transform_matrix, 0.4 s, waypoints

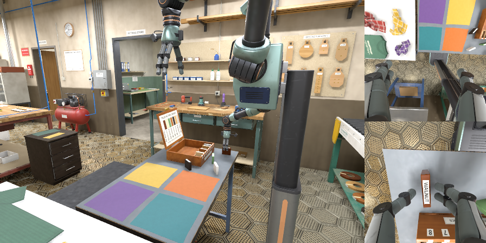R 304 -551 857, 0 0 -100, -9 100 1, 37, tips 0 -28 146, 12 26 147, -12 26 147. L 315 326 1462, 0 0 -100, 0 -100 0, 126, tips 0 75 145, 12 -74 147, -12 -74 147. Base. Camera -45 986 1458, 42 -87 -24, -90 -44 0
right matrix: -0.996 -0.091 -0.002 0.304 -0.091 0.996 0.005 -0.551 0.001 0.005 -1.000 0.857; gripper: 0.037; thumb: 0.000 -0.028 0.146; index: 0.012 0.026 0.147; middle: -0.012 0.026 0.147
left matrix: 1.000 0.000 -0.002 0.315 0.000 -1.000 0.000 0.326 -0.002 0.000 -1.000 1.462; gripper: 0.126; thumb: 0.000 0.075 0.145; index: 0.012 -0.074 0.147; middle: -0.012 -0.074 0.147
base: 0.000 0.000 0.000

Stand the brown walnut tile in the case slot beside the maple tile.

right matrix: -0.997 -0.082 0.001 0.304 -0.082 0.997 0.004 -0.552 -0.002 0.004 -1.000 0.856; gripper: 0.026; thumb: 0.000 -0.022 0.146; index: 0.012 0.021 0.147; middle: -0.012 0.021 0.147
left matrix: 1.000 0.000 -0.001 0.314 0.000 -1.000 0.000 0.326 -0.001 0.000 -1.000 1.462
base: 0.001 0.000 0.000
